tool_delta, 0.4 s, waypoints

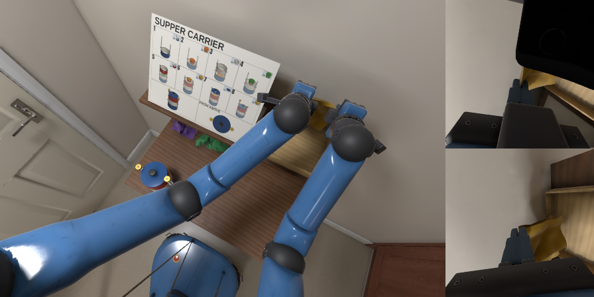R 348 523 349, 35 58 74, -27 82 -51, 3. L 244 522 403, 41 58 70, -27 82 -51, 3. Base. Camera 1037, 2 92 40, 100 -2 0

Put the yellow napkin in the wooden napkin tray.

R501532532500500500500 L499532533500500500501 B500500500
